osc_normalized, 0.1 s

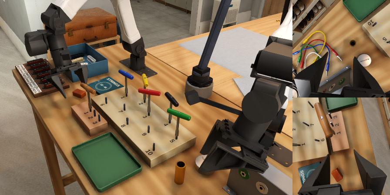R 405 -172 70, 3 48 -88, 100 -8 0, 71. L 334 307 112, 42 -10 -90, -75 -59 -29, 75. Camera 696 558 541, -52 -65 -55, -79 62 1

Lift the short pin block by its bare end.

[-0.002, 0.011, -0.009, 0.008, 0.000, -0.004, -0.89, 0.000, 0.000, 0.000, 0.000, 0.000, 0.000, -1.00]
